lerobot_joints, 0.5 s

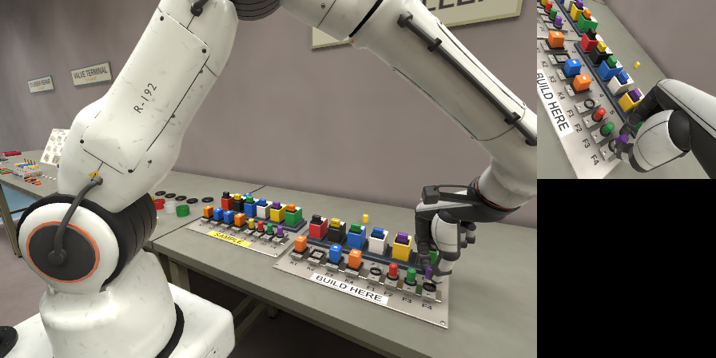R joints 57 30 99 27 68 -131, 473 -382 817, 1 2 -100, 89 47 1, 2, tips 21 50 176, 23 81 178, 9 64 89, -14 61 79, -31 60 72. Torso joints 421. Base. Camera -85 -353 1150, 82 51 -28, 52 -85 -4
{"j1.pos": 57.1, "j2.pos": 29.7, "j3.pos": 98.6, "j4.pos": 27.2, "j5.pos": 68.5, "j6.pos": -130.7, "grip.pos": 1, "thumb_x.pos": 21.0, "thumb_y.pos": 49.7, "thumb_z.pos": 176.1, "index_x.pos": 23.2, "index_y.pos": 81.3, "index_z.pos": 177.7, "middle_x.pos": 9.4, "middle_y.pos": 64.0, "middle_z.pos": 89.1, "ring_x.pos": -14.4, "ring_y.pos": 61.2, "ring_z.pos": 79.3, "little_x.pos": -31.1, "little_y.pos": 59.6, "little_z.pos": 72.2, "t1.pos": 421.5, "forward.pos": 0.0, "left.pos": 0.0, "turn_left.pos": 0.0}

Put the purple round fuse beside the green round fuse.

{"j1.pos": 57.2, "j2.pos": 29.9, "j3.pos": 99.2, "j4.pos": 28.3, "j5.pos": 67.3, "j6.pos": -131.7, "grip.pos": 0, "thumb_x.pos": 23.3, "thumb_y.pos": 64.4, "thumb_z.pos": 171.8, "index_x.pos": 25.4, "index_y.pos": 66.6, "index_z.pos": 172.4, "middle_x.pos": 9.3, "middle_y.pos": 64.1, "middle_z.pos": 88.8, "ring_x.pos": -14.9, "ring_y.pos": 61.8, "ring_z.pos": 78.8, "little_x.pos": -30.4, "little_y.pos": 59.0, "little_z.pos": 72.7, "t1.pos": 421.4, "forward.pos": -0.1, "left.pos": 0.1, "turn_left.pos": 0.0}
